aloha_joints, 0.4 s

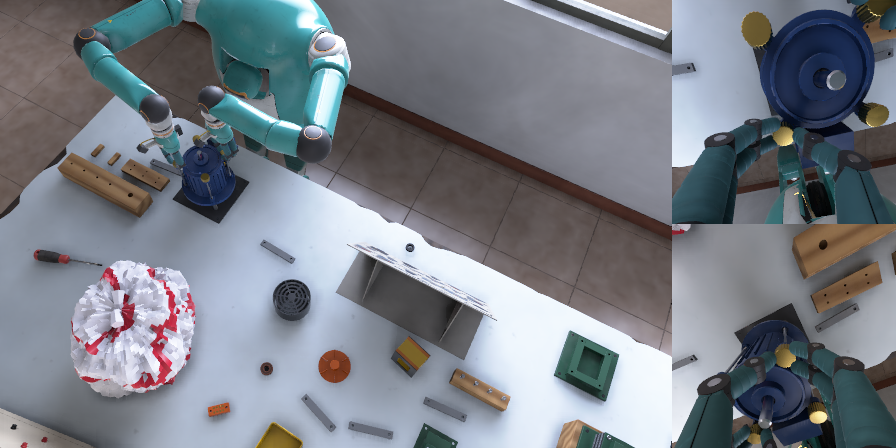R joints 98 44 -71 101 -87 91 11, 445 -51 205, 0 1 -100, -40 -92 -1, 14, tips 0 -17 145, 12 14 146, -12 15 145. L joints 100 48 -73 122 -84 86 -10, 345 48 202, -1 -2 -100, -27 -96 2, 14, tips 0 18 145, 12 -12 145, -12 -14 146. Torso joints 468. Base. Camera 1022 741 1529, -42 -19 -89, -48 88 4
[1.742, 0.835, -1.280, 2.126, -1.470, 1.502, -0.181, 0.11, 0.000, 0.018, 0.145, 0.012, -0.012, 0.145, -0.012, -0.014, 0.146, 1.704, 0.768, -1.235, 1.759, -1.512, 1.588, 0.195, 0.11, 0.000, -0.017, 0.145, 0.012, 0.014, 0.146, -0.012, 0.015, 0.145, 0.468, 0.000, 0.000, 0.000]

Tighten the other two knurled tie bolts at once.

[1.710, 0.830, -1.248, 2.129, -1.477, 1.533, -0.923, 0.00, 0.000, -0.007, 0.133, 0.012, 0.002, 0.139, -0.012, 0.004, 0.138, 1.718, 0.770, -1.262, 1.756, -1.499, 1.578, 0.931, 0.00, 0.000, 0.007, 0.133, 0.012, -0.004, 0.138, -0.012, -0.001, 0.139, 0.469, 0.000, 0.000, 0.000]
